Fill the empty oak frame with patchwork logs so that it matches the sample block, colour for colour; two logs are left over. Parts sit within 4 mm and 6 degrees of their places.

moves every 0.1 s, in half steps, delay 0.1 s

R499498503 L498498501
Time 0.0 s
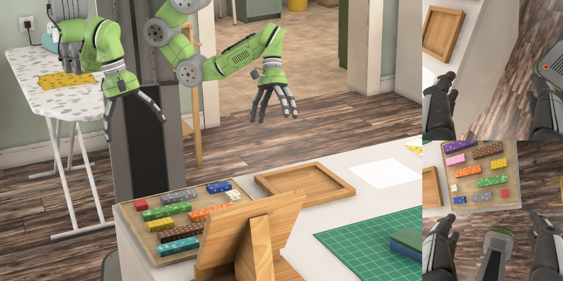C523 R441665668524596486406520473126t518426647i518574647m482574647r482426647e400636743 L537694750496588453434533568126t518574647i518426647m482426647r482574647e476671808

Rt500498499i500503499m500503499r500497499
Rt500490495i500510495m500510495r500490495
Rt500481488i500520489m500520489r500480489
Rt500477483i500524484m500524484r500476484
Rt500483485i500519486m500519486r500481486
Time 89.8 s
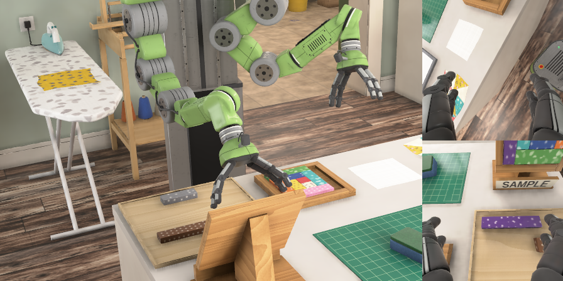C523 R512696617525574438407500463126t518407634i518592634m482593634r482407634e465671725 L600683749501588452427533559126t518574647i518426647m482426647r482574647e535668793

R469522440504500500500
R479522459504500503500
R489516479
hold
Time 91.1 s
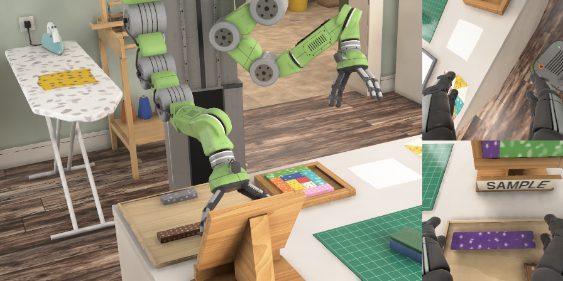C523 R506706604524577440407500463126t518407634i518592634m482593634r482407634e464665713 L600683749501588452427533559126t518574647i518426647m482426647r482574647e535668793

hold
hold
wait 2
Rt500505504i500495504m500496503r500505503
hold
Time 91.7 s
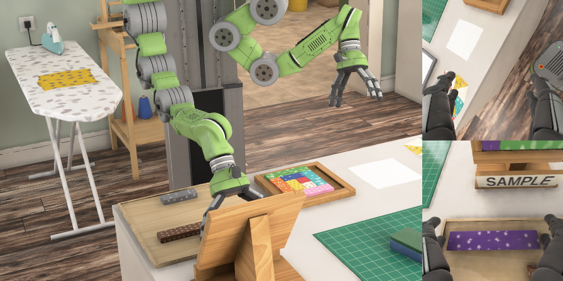C523 R507709604524577440407500463126t518408634i518592634m482593635r482407634e464666714 L600683749501588452427533559126t518574647i518426647m482426647r482574647e535668793

Rt500505504i500495504r500505504
Rt500502501i500496502m500494503r500504502
Rt500512505i500481508m500479509r500519508
Rt500521508i500466511m500464512r500534511
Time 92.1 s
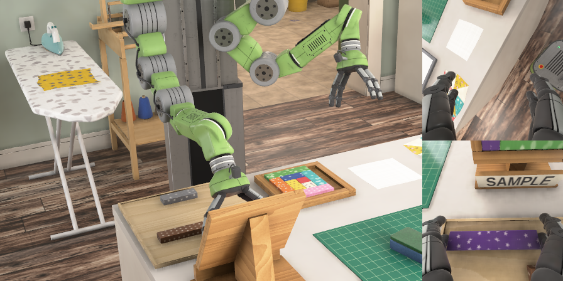C523 R507708604524577440407500463126t518414639i518585639m482588638r482413638e464666714 L600683749501588452427533559126t518574647i518426647m482426647r482574647e535668793

Rt500522508i500465509m500461512r500537511
Rt500490496i500516494m500500501r500500501
Rr500499501
hold
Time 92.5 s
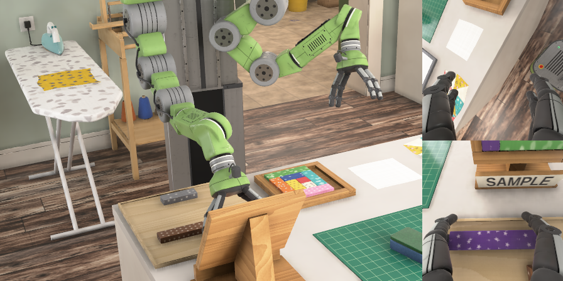C523 R507708604524577440407499463126t518424643i518569646m482588638r482413638e464666714 L600683749501588452427533559126t518574647i518426647m482426647r482574647e535668793

Rm500497502
hold
Rt500499500m500496502r500503502
hold
R499494503m500495503r500504502
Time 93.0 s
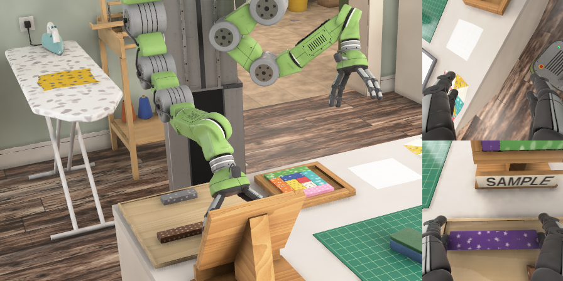C523 R506708604524577440407500463126t518414639i518586640m482588638r482412639e464666714 L600683749501588452427533559126t518574647i518426647m482426647r482574647e535668793

R499482503
R503470505499496498500m500495503r500504502
R508462512499488498500r500505502
R518466522500480500500
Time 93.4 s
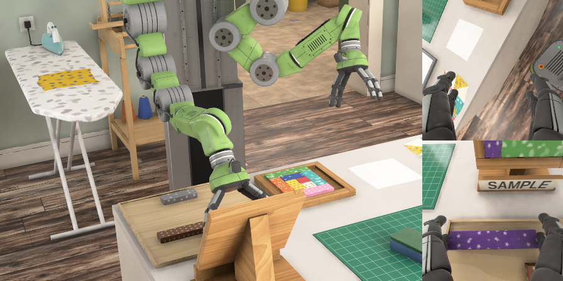C523 R507705605526576441408500461126t518414639i518586640m482587639r482412639e464666714 L600683749501588453427533559126t518574647i518426647m482426647r482574647e535668793

R527470531500470500500m500495503e499504503 Le502498499
R537478542500464500500m500494503e497506506
R544480547502462499500r500505503e500504509
R551482555502462499500e503502510
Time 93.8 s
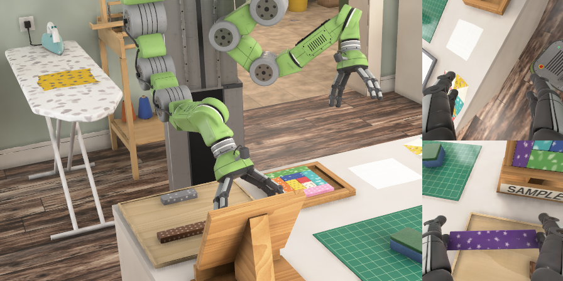C523 R514699612538576448419500441126t518414639i518586640m482587639r482413638e463666715 L600683749501588452427533559126t518574647i518426647m482426647r482574647e535668793

R556486561500462500500m500494502r500506503e506504512
R562488567500462500500e510504515
R566490572502462499500r500507504e512502514
R568490575502462499500m500494503e514502513
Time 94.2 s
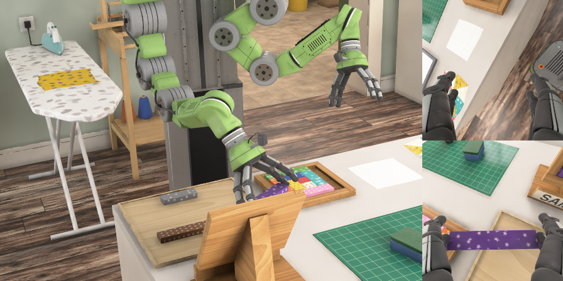C523 R527696625550576460438499422126t518414639i518586640m482587638r482413638e465668719 L600683749501588452427533559126t518574647i518426647m482426647r482574647e535668793

R569496577502462499500e516502514
R570498579502462499500r500507504e520502512
R570498579502462499500m500493504r500508504
R569500577500462500500r500508503
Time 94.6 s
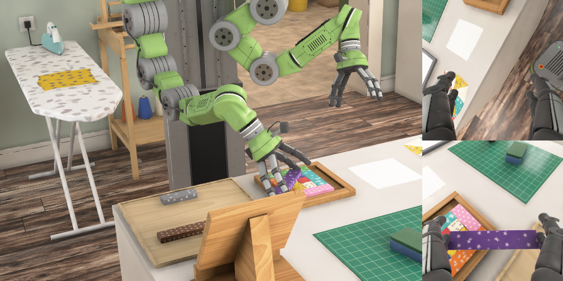C523 R542696642559577475461500408126t518414639i518586640m482587638r482413639e468668722 L600683749501588452427533559126t518574647i518426647m482426647r482574647e535668793

R566502576500462500500
R563504573502462499500
R561504570502462499500m500492505
R555506564500462500500m500491505r500507504
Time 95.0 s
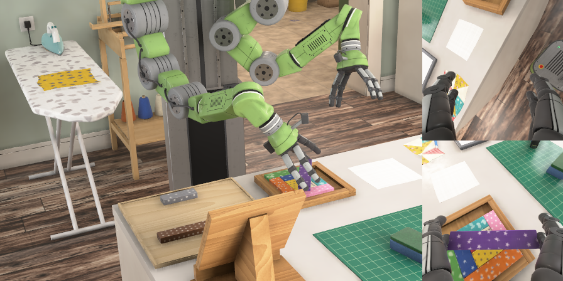C523 R556697658564577492488500401126t518414639i518586640m482587638r482414639e473668724 L600683749501588452427533559126t518574647i518426647m482426647r482574647e535668793

R548508558500462500500
R541510553502462499500
R535510545502462499500m500491504r500508504
R526512536500464500500
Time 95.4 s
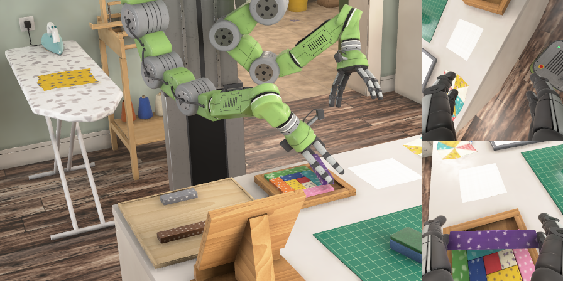C523 R567699670563577510516500401126t518414639i518586640m482587639r482413639e479665724 L600683749501588452427533559126t518574647i518426647m482426647r482574647e535668793

R516514526500466500500r500509505
R508510516500476500500
R503504510500488500500
Rm500491504
